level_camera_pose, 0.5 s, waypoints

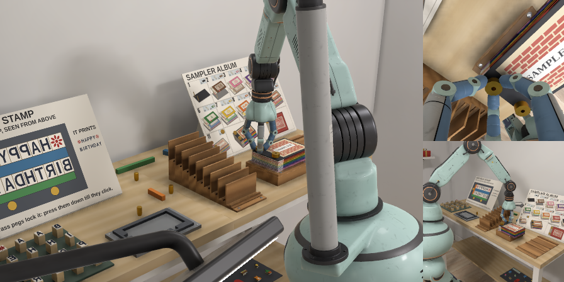R 149 731 1752, 0 100 0, 84 0 -54, 20, tips 0 -18 146, 16 9 147, -15 9 146. Base. Camera 821, 0 38 93, 100 -1 0
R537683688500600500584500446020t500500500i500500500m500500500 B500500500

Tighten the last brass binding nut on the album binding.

R537683688500600500584500446029t500496500i505503500m496503500
